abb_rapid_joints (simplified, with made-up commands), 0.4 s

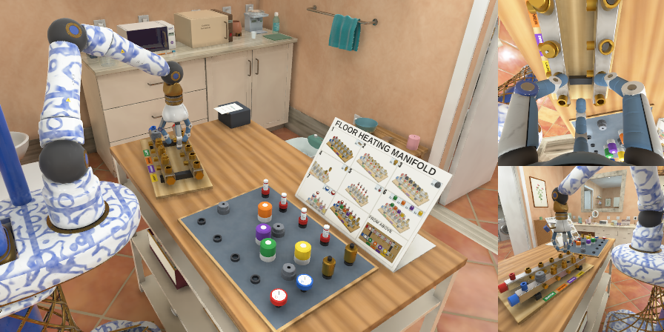R joints -70 39 -57 105 40 58 42, 453 217 141, 0 2 -100, 70 -71 -1, 47, tips 0 -32 147, 27 16 147, -27 15 147. Torso joints 592. Base. Camera -25 -960 801, 47 71 -52, 84 -55 1
MoveAbsJ [-70.4,38.9,-56.8,105.3,39.7,57.8,41.9], v10, fine, tool0;
g_MoveTo 46.7;
Set_thumb [0.0,-31.6,146.8];
Set_index [27.3,15.8,146.6];
Set_middle [-26.8,15.5,146.8];
Set_torso [592.5];
Set_base [0.0,0.0,0.0];

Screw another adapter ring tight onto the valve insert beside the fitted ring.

MoveAbsJ [-55.3,32.0,-49.3,112.8,32.5,50.2,0.3], v300, fine, tool0;
g_MoveTo 46.8;
Set_index [26.8,15.4,146.5];
Set_middle [-26.9,15.5,146.7];
